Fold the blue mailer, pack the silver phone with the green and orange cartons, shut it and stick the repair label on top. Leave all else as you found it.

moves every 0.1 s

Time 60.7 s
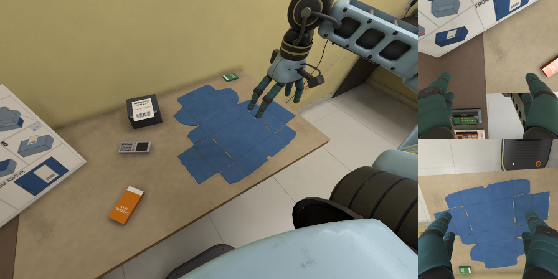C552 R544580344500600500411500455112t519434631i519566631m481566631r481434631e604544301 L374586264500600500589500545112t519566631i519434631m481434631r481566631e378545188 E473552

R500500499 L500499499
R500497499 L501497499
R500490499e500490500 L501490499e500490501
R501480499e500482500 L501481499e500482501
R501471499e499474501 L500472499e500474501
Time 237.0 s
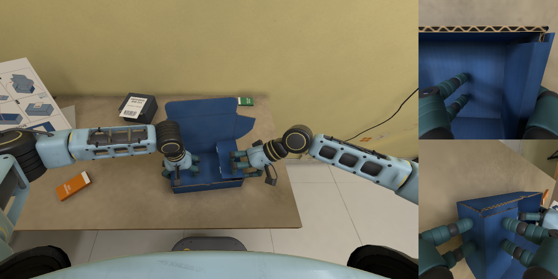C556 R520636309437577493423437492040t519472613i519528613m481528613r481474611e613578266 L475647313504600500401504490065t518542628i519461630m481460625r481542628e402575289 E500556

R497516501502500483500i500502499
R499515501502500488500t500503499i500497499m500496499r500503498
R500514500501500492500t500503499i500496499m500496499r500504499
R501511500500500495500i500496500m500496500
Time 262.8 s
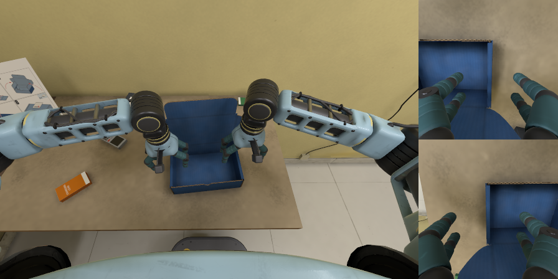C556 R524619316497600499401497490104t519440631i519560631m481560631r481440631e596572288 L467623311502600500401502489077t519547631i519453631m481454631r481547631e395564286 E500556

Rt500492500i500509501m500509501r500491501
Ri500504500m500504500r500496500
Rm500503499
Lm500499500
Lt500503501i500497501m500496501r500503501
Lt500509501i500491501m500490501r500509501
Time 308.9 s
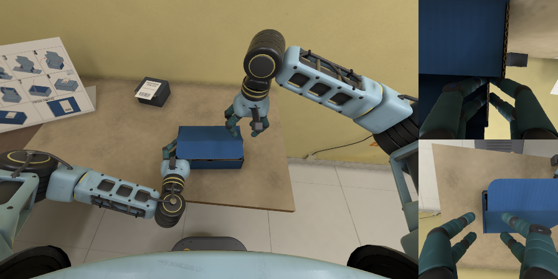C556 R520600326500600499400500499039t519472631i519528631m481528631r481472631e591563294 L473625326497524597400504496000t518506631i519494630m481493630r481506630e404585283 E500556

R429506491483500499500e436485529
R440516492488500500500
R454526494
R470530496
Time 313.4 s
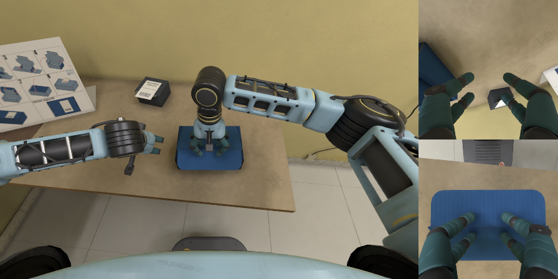C556 R499617318500600493400500500039t519473631i519528631m481528631r481472631e572566301 L445620330484586548404475513051t519534631i519467631m481466631r481533631e384568272 E500556

R501516491504500500500 L511502570472494480500m500488500e526494536
R502510495 L520508574472492478500i500493500r500507500
R502501500500500500500 L524510572472491478500
R501490503497500500500r500499500 L525511568474491479500
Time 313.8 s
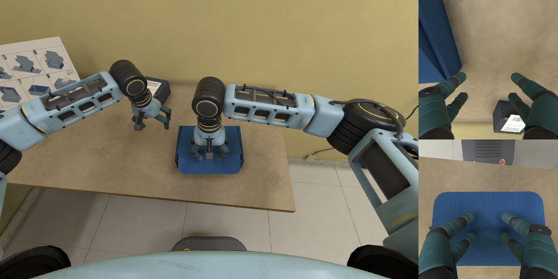C556 R499620317500600495400500500040t519472631i519528631m481528631r481472631e573567300 L451623354504599516400503507069t519543631i519457631m481457631r481543631e395567285 E500556

R501481508495500500500 L532512558478492482500
R501474513493500500500m500500501 L546513541486495488500
R501470512497500500500 L561514522493498494500
R500464501511500500500e504479503 L572514506
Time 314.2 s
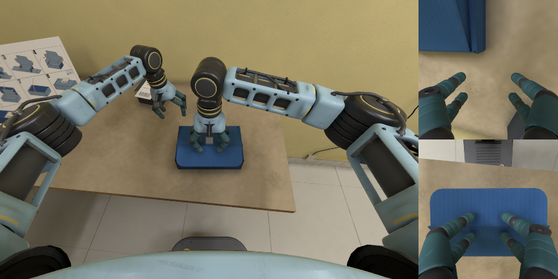C556 R499612321500599490400500500040t519472631i519528631m481528631r481472631e571564301 L466627367518598499402518500070t519543631i519457631m481457631r481543631e419568298 E500556

R500462486526500500500 L574514495
R501468470537500500500 L569515488
R500477463537500501500m500500499 L558516484
R500488472525500501500 L538518482
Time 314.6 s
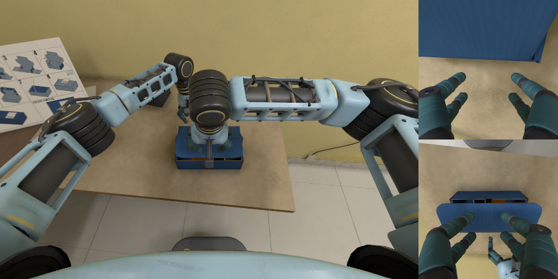C556 R499602313500596529400500500040t519472631i519528631m481528631r481472631e574558302 L488632364517598500402517500070t519543631i519457631m481457631r481543631e434570301 E500556

R499494485 L520517484
R499499495503500500500 L507512489
hold
R500500499
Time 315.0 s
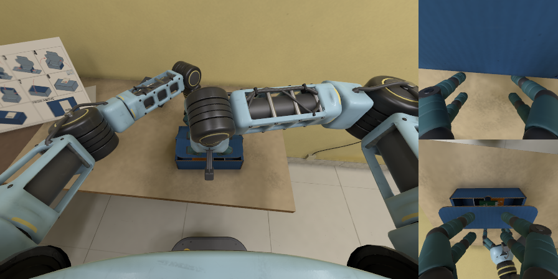C556 R499601311500594534400500500040t519472631i519528631m481528631r481472631e574557302 L491636361517599500401517500070t519543631i519457631m481457631r481543631e436573300 E500556

hold
hold
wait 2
L500499498
L500499497
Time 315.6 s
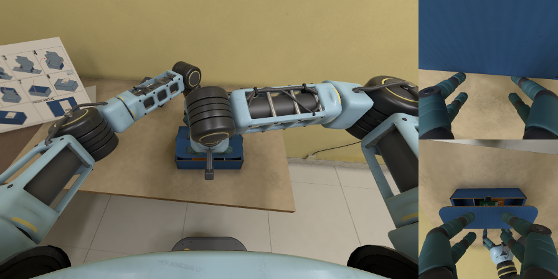C556 R499601311500594534400500500040t519472631i519528631m481528631r481472631e574557302 L491636361517599500401517500070t519543631i519457631m481457631r481543631e436573300 E500556

hold
hold
hold
R500518490510500499500
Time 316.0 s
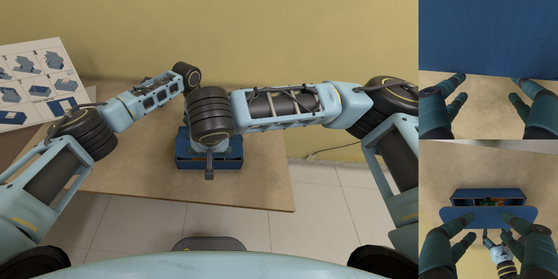C556 R499601311500594534400500500040t519472631i519528631m481528631r481472631e574557302 L491636361517599500401517500070t519543631i519457631m481457631r481543631e435573300 E500556

R499534483518500499500
R499536483518500500500
R499525491
R500513501506500501500
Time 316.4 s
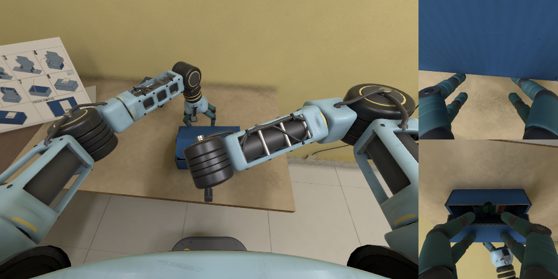C556 R498612308500587550400500501040t519472631i519528631m481528631r481471631e571560302 L491636361517599500401517500070t519543631i519457631m481457631r481543631e435573300 E500556

R500507508505500500500
R500507508511500500500r500501500 L500500499
R500509506518500500500
R500512503523500500500
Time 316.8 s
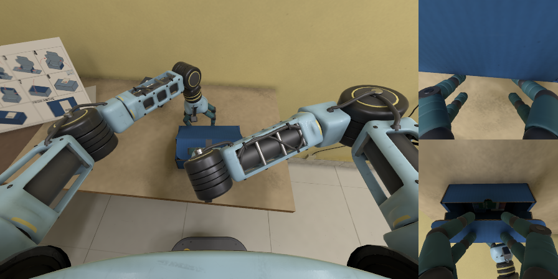C556 R499614311501579562400500501040t519472631i519528631m481528631r481472631e570561302 L491636361517599500401517500070t519543631i519457631m481457631r481543631e435573300 E500556

R500513503524500500500
R500513504523500500500m500500501e480504502
R500513505521500500500
R500512507517500500500
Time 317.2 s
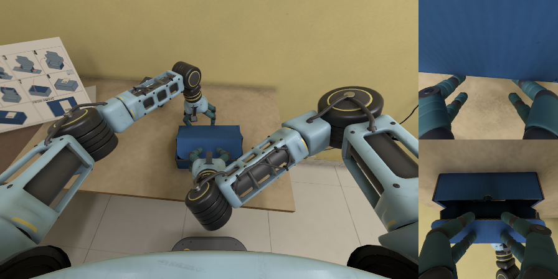C556 R498618313501560580400500501040t519472631i519528631m481528631r481472631e563563303 L491636361517599500401517501070t519543631i519457631m481457631r481543631e435573300 E500556

R500511509512500500500
R500510510502500500500m500501501
R500508512493500500500
R501507513487500500500m500502501
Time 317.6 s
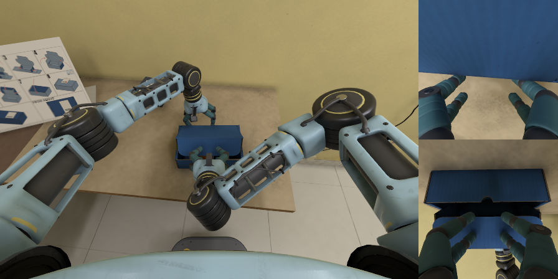C556 R498621316500558582400500500040t519472631i519528631m481527631r481472631e562564303 L491635361517599500401517500070t519543631i519457631m481457631r481543631e436573300 E500556

R501505514485500500500
R501504515485501499500 Li500500499
R501503514486501499500r500499500 Lt500499501
R500501510488501500500m500502501
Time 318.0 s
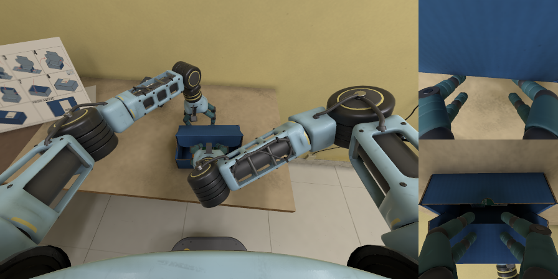C556 R499622320501570572400500500040t519472631i519528631m481528631r481472631e567562302 L491636361517599500401517500070t519543631i519457631m481457631r481543631e435573300 E500556

R500498504490500500500m500502501 Li500499500
R500494494489500501500
R500489486485500500500
R500482483481501500500m500502500
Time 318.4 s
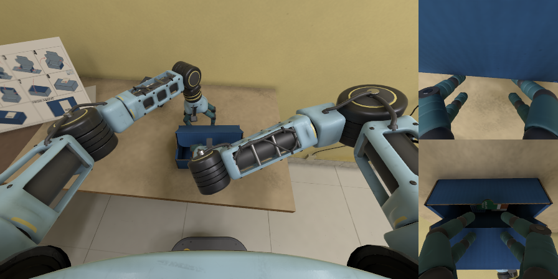C556 R499621317500579562400500500040t519472631i519528631m481528632r481472631e570561302 L491636361517599500401517500070t519543632i519457631m481457631r481543631e435573300 E500556

R500475485478500500500e510488499 Lt500500499
R500467491476500500500e512482500
R500462499475500500500e510482500 Le501497501
R499457514473500500500
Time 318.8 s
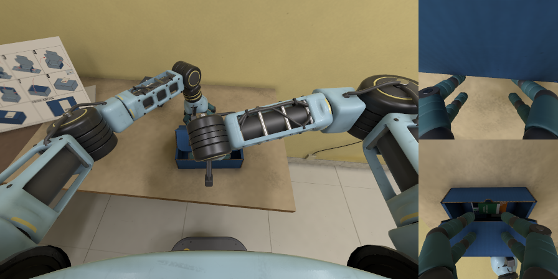C556 R499611315501592539400501501040t519472631i519528631m481530632r481472631e573556302 L491635361517599500401517500070t519543631i519457631m481457631r481543631e435573300 E500556

R499457527472500500500
R499467525479500501500m500499499
hold
R500493504496500501500
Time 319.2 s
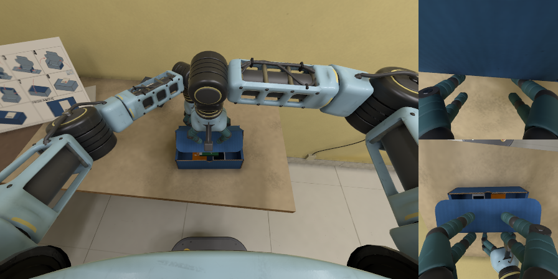C556 R499602321501598518400500501040t519472631i519528631m481529631r481472631e574553302 L491636361517599500401517500070t519543631i519457631m481457631r481543631e435572300 E500556

R500497499m500499500
hold
hold
R500503509494500500500
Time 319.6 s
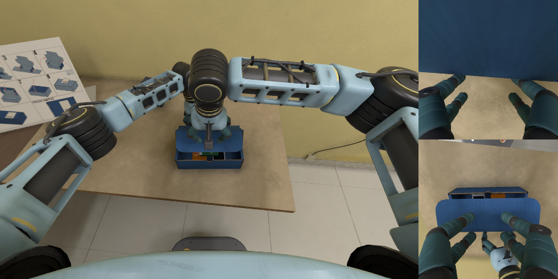C556 R499601322500599517400500501040t519472631i519528631m481528631r481472631e574553302 L491636361517599500401517500070t519543631i519457631m481457631r481543631e435572300 E500556

R500507517488499500500
R500514516
R501521507497499500500
R501526494511500500500
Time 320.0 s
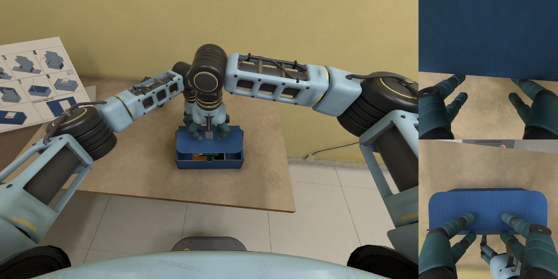C556 R499606326500600508400500500040t519472631i519528631m481528631r481472631e572555302 L491636361517599500401517500070t519543631i519457631m481457631r481543631e435572300 E500556

R501527485523500500500
R501522486531500500500
R500515491533500501500
R499509497530500501500 Li500501500
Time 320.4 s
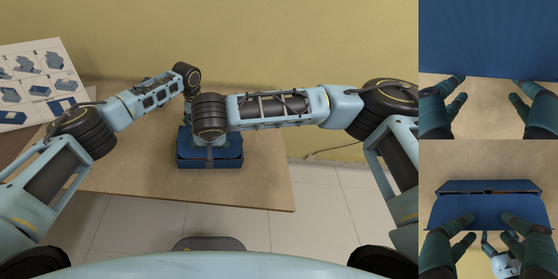C556 R499613323500592540400500500040t519472631i519528630m481528631r481472631e575557302 L491636361517599500401517500070t518543631i519457631m481457631r481543631e435572300 E500556

R499507500525500501500e496500501
R500507502519500500500i500501501e493501501
R500508503515500500500e493502501
R500511501
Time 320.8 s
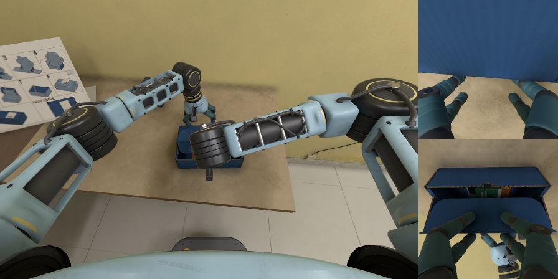C556 R499615324500580559400500500039t519472631i519527631m481528631r481472631e573558302 L491636361517599500401517500070t518543631i519457631m481457631r481543631e435572300 E500556

R500512499505500500500 Lt500501501i500500501
R500513496501500500500i500502501
R501514495499500499500
R501515494496500499500r500500501 Lt501500500
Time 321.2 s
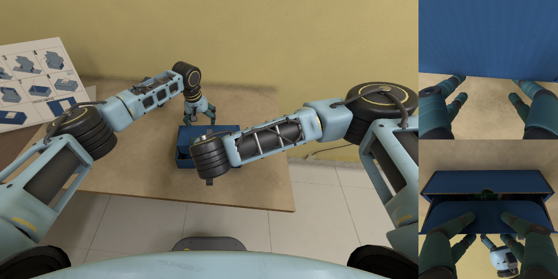C556 R499619322499579561400500499040t519472631i519527631m481528631r481472631e572559302 L491636361517599500401517500071t518544632i519457632m481457631r481543631e435572300 E500556

R501515494494501500500i500502501 Li500501500m500502500r500498500
R501514496489501500500i500502501 Lt500497499i500506499m500507500r500493500
R500512497483501500500 Lt500493500i500512499m500513500r500487500
R500508497473501499500 Lt500491500i500513499m500512500
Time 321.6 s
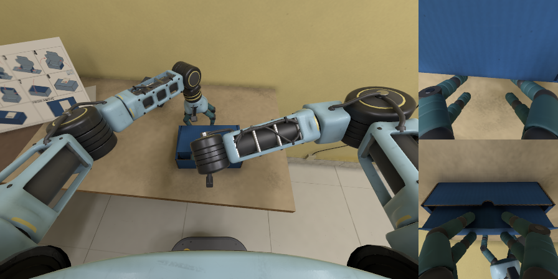C556 R499623321500586550400500499041t519472631i519529632m481528631r481472631e573562301 L491636361517599500401517500062t518540631i519462631m481465631r481535631e435572300 E500556

R500506496466501500500i500501500 Lt500495500i500507500m500505500r500495500
R500506497463501500500 Lt500499500i500501500m500498500r500502500
R500508499466500501500 Lt500502500i500496500m500494500r500505500
R499509500473500501500i500499499 Lt500503500i500495500m500494500r500506500
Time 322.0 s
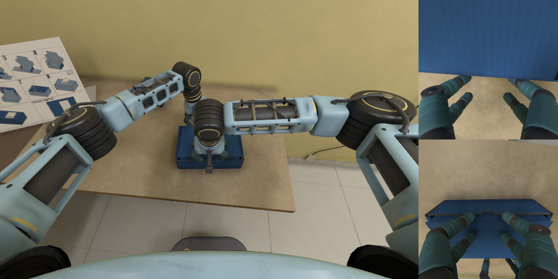C556 R499626319501599513400501500042t519472631i519530632m481528631r481472632e574563301 L491636361517599500401517500056t519538631i519465631m481465631r481535631e435572300 E500556

R499510500481500501500 Lt500503500i500495500m500495500r500506500
R500510499489500501500r500500499 Lt500503500i500496500m500496500
R500510498 Li500496500m500497500r500503500
R500508498 Lt500502500m500497500r500502500
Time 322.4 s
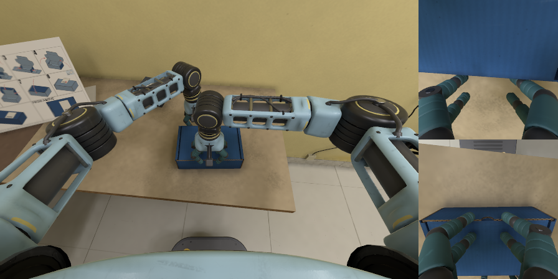C556 R499629319500600500400500500041t519472631i519528631m481528631r481472631e572566300 L491636361517599500401517500064t519541631i519461631m481461631r481539631e435572300 E500556

R500507499 Lr500502500
R500504499e498498501 Li500498500
hold
Rr500501501 Lm500499500r500501500
